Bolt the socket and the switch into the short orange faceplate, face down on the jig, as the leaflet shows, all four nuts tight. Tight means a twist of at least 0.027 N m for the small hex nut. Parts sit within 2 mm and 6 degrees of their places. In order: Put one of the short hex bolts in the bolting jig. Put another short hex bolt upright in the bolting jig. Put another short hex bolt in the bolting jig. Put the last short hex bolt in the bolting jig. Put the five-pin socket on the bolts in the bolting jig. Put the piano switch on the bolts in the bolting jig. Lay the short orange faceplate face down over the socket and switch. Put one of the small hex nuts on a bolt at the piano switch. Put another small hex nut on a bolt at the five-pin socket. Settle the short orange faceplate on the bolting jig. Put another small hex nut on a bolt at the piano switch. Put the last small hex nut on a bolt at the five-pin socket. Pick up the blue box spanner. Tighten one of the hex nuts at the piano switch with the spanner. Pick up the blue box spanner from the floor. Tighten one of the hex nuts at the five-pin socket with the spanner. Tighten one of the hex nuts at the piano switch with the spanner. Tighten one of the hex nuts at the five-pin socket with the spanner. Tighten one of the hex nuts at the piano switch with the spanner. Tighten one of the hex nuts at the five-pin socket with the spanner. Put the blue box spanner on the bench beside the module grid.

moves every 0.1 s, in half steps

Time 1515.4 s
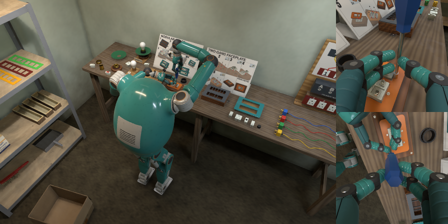C548 R517786619503600502567497575012t500485644i512517646m488512646e568727564 L512817625593534488488500401003t500517645i512497645m488498645e394823603

R499504499499520501500
hold
R499504499i500483494m500489495
hold
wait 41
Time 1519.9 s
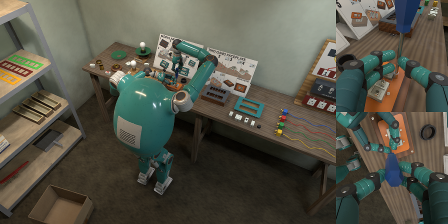C548 R517786619502600502570497571012t500486644i512517646m488512646e568727564 L512817625593534488488500401003t500517645i512497645m488498645e394823603

R499502499500492500500
R499502499500482500500e499496499
R499502499499486501500
hold
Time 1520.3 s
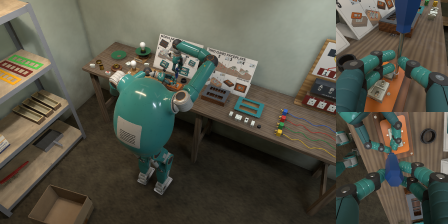C548 R517786619502600502564497577012t500486644i512517646m488512646e568726563 L512817625593534488488500401003t500517645i512497645m488498645e394823603

hold
R500502500499500499500
hold
hold
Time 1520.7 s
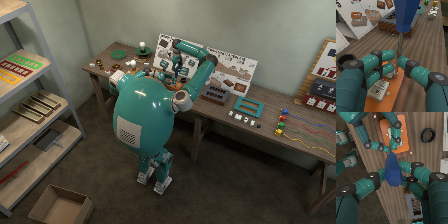C548 R517786619502600502564497577012t500486644i512517646m488512646e567726564 L512817625593534488488500401003t500517645i512497645m488498645e394823603

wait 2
L506500500t500494498m500499500
L506500494t500500499i500492502m500491502
Lt500511500i500479502m500478502
L504500498t500518501i500477502m500474502
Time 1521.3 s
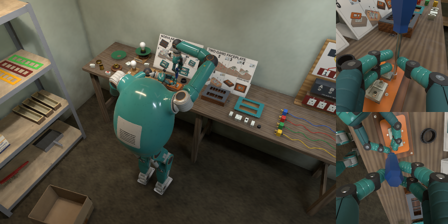C548 R517786619502600502564497577012t500486644i512517646m488511646e567726564 L512817624593534489488500401011t500518644i512490646m488490646e394823602

Lt500517501i500477501m500477500
hold
L500500500t500504500
hold
